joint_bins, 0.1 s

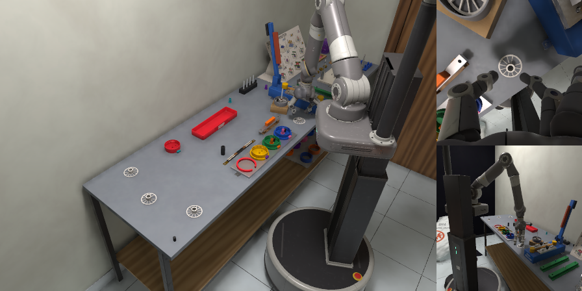R joints 67 43 -6 123 12 10 75, 197 -434 874, 1 -10 -99, -95 -30 2, 45, tips 0 -35 176, 30 125 157, 0 33 178, -30 125 156. Torso joints 876. Base. Camera 355 1282 1949, 14 -77 -62, -98 -18 0

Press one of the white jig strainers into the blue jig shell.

124 133 125 126 135 125 136 74 128 128 128 128 128 128 128 128 128 128 128 128 128 128 128 128
